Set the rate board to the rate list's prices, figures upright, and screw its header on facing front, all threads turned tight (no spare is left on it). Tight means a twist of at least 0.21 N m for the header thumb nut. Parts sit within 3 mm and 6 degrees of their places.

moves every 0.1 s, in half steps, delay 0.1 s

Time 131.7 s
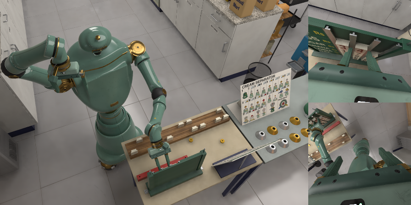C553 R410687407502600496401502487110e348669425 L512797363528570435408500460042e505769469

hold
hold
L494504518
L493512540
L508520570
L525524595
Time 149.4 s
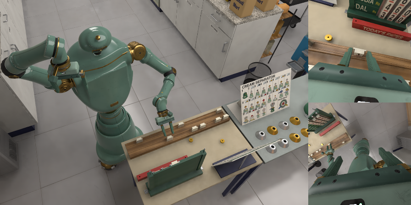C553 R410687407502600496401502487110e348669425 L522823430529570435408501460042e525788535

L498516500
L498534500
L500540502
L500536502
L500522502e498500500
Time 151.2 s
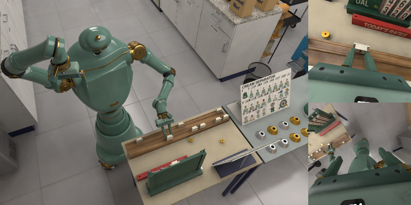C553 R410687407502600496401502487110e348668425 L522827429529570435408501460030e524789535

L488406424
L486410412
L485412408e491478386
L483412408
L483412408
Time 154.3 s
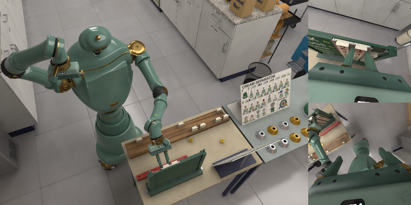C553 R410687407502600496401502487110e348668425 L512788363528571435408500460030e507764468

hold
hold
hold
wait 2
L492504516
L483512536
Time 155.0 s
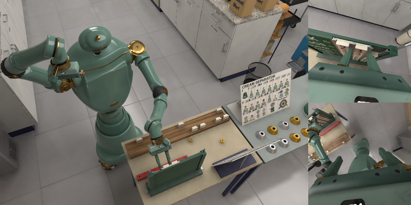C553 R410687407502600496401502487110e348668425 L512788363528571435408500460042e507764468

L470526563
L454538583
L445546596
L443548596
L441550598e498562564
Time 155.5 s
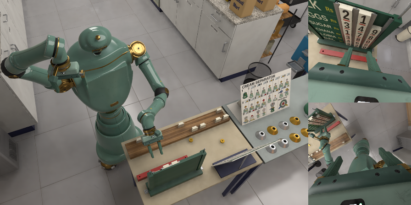C553 R410687407502600496401502487110e348668425 L501796383529570435408500460042e509780480

L441550598
L443550596
L443548598
L441548598e480546571
L441550598e482538571
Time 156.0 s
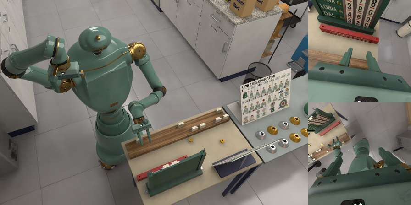C553 R410687407502600496401502487110e348669425 L485809409529570435408500460042e506796499

L446550590e482532569
L454552577e484526562
L469556551502500502500e493514544
L487556524e505504526
L494542508e504500512
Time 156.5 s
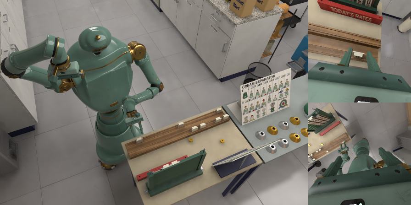C553 R410687407502600496401502487110e348669425 L473822428529570435409500460042e503803516

L498524502e502498504
L500508500500500500500
L500502502
hold
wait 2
L500516500
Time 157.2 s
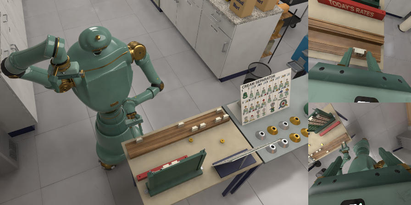C553 R410687407502600496401502487110e348668425 L473828429529571435409500460042e504803518

L498534500
L500540500
L500536500
L498522500
Le506498496
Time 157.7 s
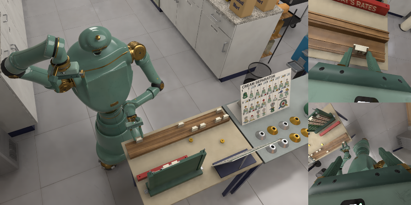C553 R410687407502600496401502487110e348668425 L472836429529571435409500460042e504803519

L500500502
hold
hold
L500498500500500500477
hold
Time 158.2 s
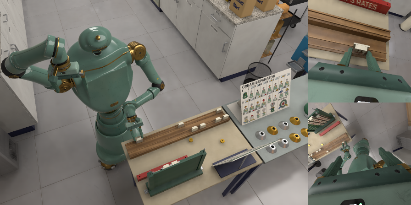C553 R410687407502600496401502487110e348669425 L472837429529571435408500460042e505803518

hold
hold
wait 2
L500482500
L502460496
L509434476
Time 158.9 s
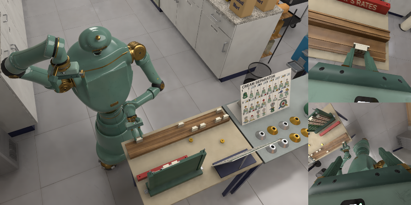C553 R410687407502600496401502487110e349669425 L472835429528571435408500460030e504803518

L519414451e495490450
L526412431e496482430
L530416417e496476420
L532420413e498470418
L534420415e500462420
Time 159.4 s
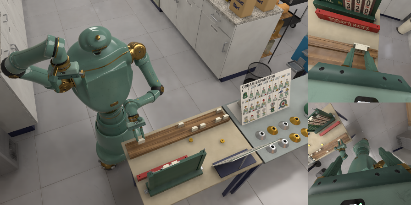C553 R410687407502600496401502487110e348669425 L478815414529571436409500459030e503800504

L534418415e500454420
L534420415e500446424
L534418415e502438426
L534418415
L536420415
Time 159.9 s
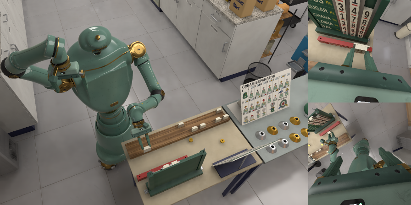C553 R410687407502600496401502487110e348668425 L488793390528571436409500459030e503786482

L536422413
L534434413
L534448415
L532472427
L526492441496500498500
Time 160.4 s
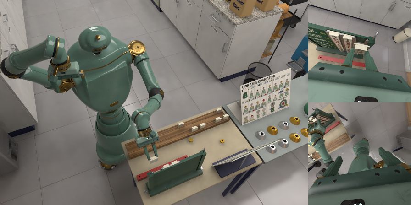C553 R410687407502600496401502487110e348668425 L497775366528572436408500460030e500764464

L517506466
L508510488
L502510500
hold
L500502502
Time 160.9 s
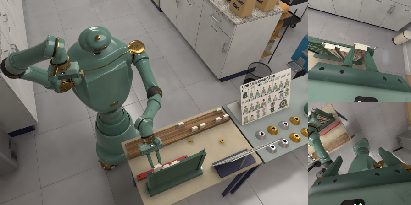C553 R410687407502600496401502487110e348668425 L501776358528571435408500460030e498758461

hold
hold
hold
L500506500
L500516500
L498524502
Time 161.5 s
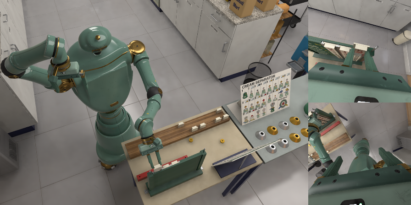C553 R410687407502600496401502487110e348668425 L501777358528571435408500460030e498759461

L500530502e506510506
L500532502
L500534502
L500530502
L500520502
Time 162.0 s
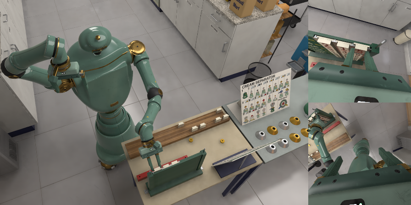C553 R410687407502600496401502487110e348668425 L501786358528571435408500460030e499762463

hold
L500502502500500500512
hold
hold
hold
hold
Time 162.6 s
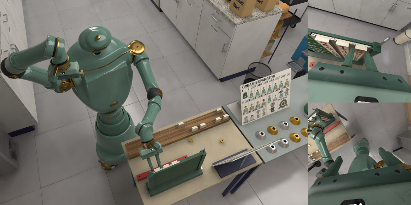C553 R410687407502600496401502487110e348668425 L501788358528570435408500460030e499763463

hold
L496498502
L494494510
L490490518
L489488522
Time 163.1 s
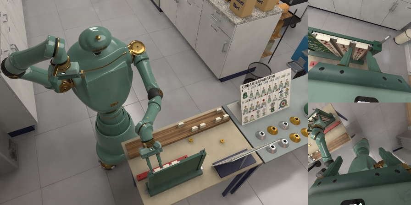C553 R410687407502600496401502487110e348668425 L501788359528571435408500460042e499764464

L491490522
L496494514
hold
hold
hold
R498492504 L498492500
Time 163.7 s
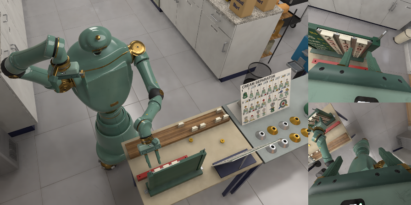C553 R410687407502600496401502487110e348668425 L499786363528571435408500460042e500767466

R496480506498500498500e496484506 L498480500e486488500
R494466510e492470508 L500468502e478478503
R490454516496500498500e490460510 L498458504e476468505
R488446518e490454518 L498454502e476462503
R488438516496500498500e490454518 L500446500e478456501
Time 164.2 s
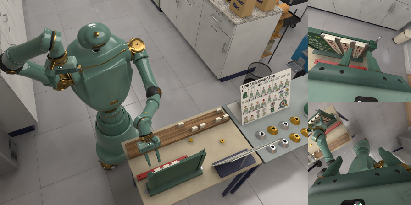C553 R408680409503600494401503487110e347662427 L499779363528571435408500460042e497762466

R490440514e490454516 L500448500e482454502
R492446514498500500500e492456512 L500452502e484456502
R492448512498500500500e492454512 L500454500e486456502
R492444512e492454512 L500454500e488454502
R492446510498500500500e492456510 L500454502e488454502
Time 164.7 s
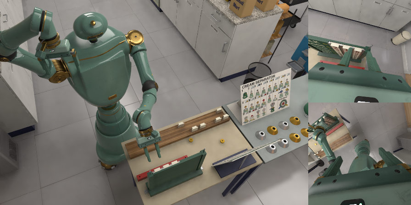C553 R406664413505599491401504488110e345649432 L499766363528571435408500460042e491749466

R492450510e492456510 L500456502e488456502
R494446510498498500500e492454510 L500454500e488452502
R494448510e494456508 L500456500e488454502
R494448508e494456508 L500454500e488454502
R494448508500500500500e494456508 L500454500e488454500
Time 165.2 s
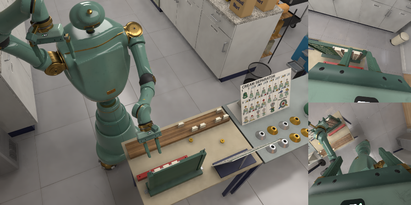C553 R404651416507599489401505487110e343636435 L499755363528571435408500460042e488736467

R494450508e494456508 L500456500e490454502
R494452508498500502500e496456506 L500456500e490456502
R496452506e496456506 L500456500e488456500
R496452506e496456506 L500458502e486458500
R496460506500498500500e494460502 L500464502e486462502
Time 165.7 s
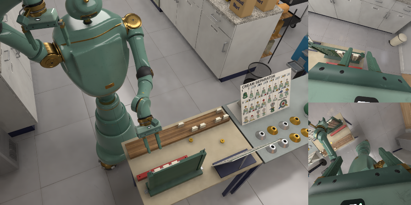C553 R403636418507599488401506488110e341623437 L499741363528571435408500460042e485722467

R498470504e494468496 L500472500e488468502
R500482502e496482498 L500484500e488482500
R500494500 L500496500e490498500
hold
hold
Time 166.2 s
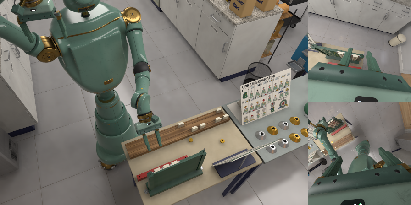C553 R403630418507599488401506487110e340616437 L499736363528571435408500460042e481716467

hold
hold
B500501498
B501504492
R500498502 B503510482
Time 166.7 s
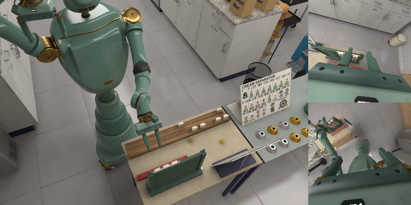C553 R402630418507599488401506487110e341616438 L499736363528571435408500460042e481716467

B505516472
B507522462
B509527452
B512532443
B513536436
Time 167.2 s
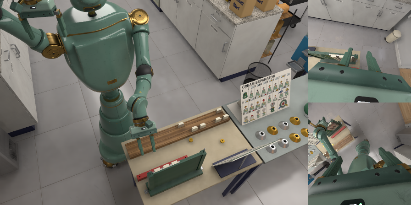C553 R402630422506599488400506497110e342616449 L492736357521571433405500470042e486716461

B514539431
B515541427
B516543422
B516543423
B516543422
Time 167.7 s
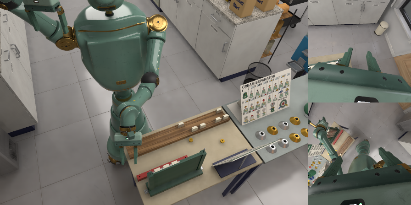C553 R402630432502599486404506526110e351616473 L469736343501571430400500498042e493716446

B516542424
B515541427
B514539431
B512535437
B511531445
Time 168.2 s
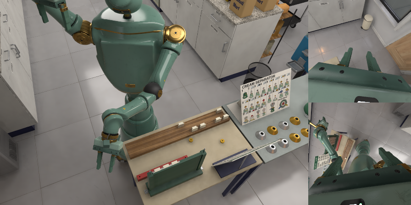C553 R404630441498599486415506552110e368616495 L444736337481571432404500527042e496716429

B509527452
B507521462
B505516472
B503510483
hold
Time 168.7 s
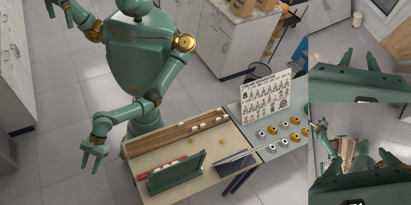C553 R407630445496599487425505565110e380616505 L429736336470571436409500542042e495716419

hold
hold
hold
hold
hold
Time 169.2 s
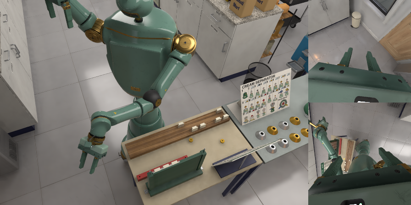C553 R407630446496599487425506566110e381616505 L427736337469571437410500543042e495716418

hold
hold
L512512512502504496521e514516498
L529530525506508494500e532536499
L549554543512514490500e542558511
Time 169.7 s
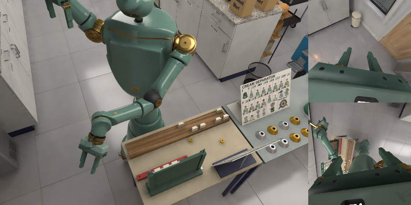C553 R407630446496599487425506566110e381616505 L428736337469571437410500544048e496718418

L566574560518520484500e549572523
L576584570519522479500
L578584570517522480500
L580586570519522479500
L580588568519522479500
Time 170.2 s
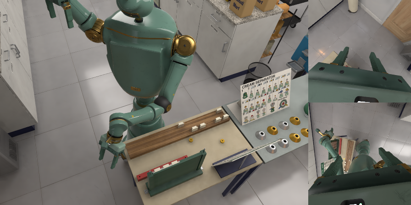C553 R407630446496599487425506566110e381616505 L446756354471584453420506559063e510736425

L582590564519522479500
L584588560519522479500
L588590556519522479500
L587590552517520482500
L589590546518520484500
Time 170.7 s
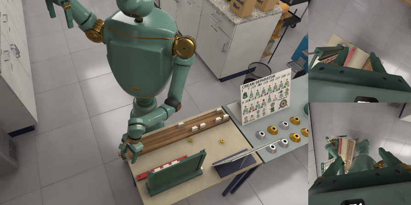C553 R407630446496599487425506566110e381616505 L466777370479594472433507574063e524749436

L589592540518520484500
L591592536516518484500
L593592533516518484500
L589590530514518484500
L587590526514516484500
